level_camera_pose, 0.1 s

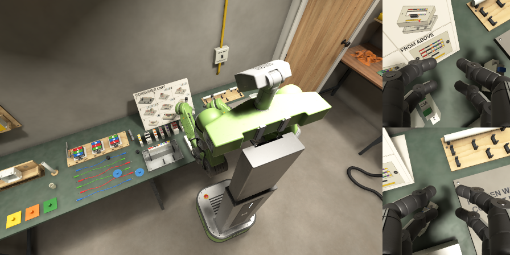R 131 1169 1046, -10 79 60, 99 0 16, 26, tips 18 -21 147, 18 21 146, -18 21 146, -18 -21 147. L -37 1168 1018, 10 79 61, 99 0 -16, 26, tips 19 21 146, 18 -21 146, -18 -21 146, -18 21 147. Base. Camera 2161, -1 80 60, 100 1 0
R533792511490579560599500516026t500500500i500500500m500500500r500500500 L491792505510579561599500484026t500500500i500500500m500500500r500500500 B500500500

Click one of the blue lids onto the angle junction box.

Ri500499500m500499500 Lt500499500i500501500m500501500r500499500 B477557502
